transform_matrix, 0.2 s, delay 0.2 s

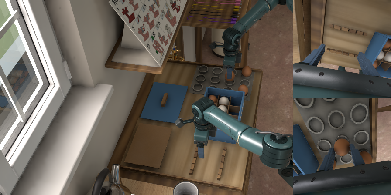R 425 -311 78, 0 0 -100, -20 -98 0, 40. L 539 143 139, 0 0 -100, -19 -98 0, 86. Base. Camera 513 1111 1428, 15 -68 -72, -99 -10 -11
right matrix: 0.980 -0.197 0.001 0.425 -0.197 -0.980 -0.001 -0.311 0.001 0.001 -1.000 0.078; gripper: 0.040
left matrix: 0.982 -0.191 -0.001 0.539 -0.191 -0.982 0.004 0.143 -0.001 -0.003 -1.000 0.139; gripper: 0.086
base: 0.000 0.000 0.000

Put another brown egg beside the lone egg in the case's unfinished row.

right matrix: 0.981 -0.196 0.001 0.425 -0.196 -0.981 -0.002 -0.281 0.002 0.002 -1.000 0.145; gripper: 0.037
left matrix: 0.982 -0.191 0.000 0.539 -0.191 -0.982 0.003 0.144 -0.001 -0.003 -1.000 0.140
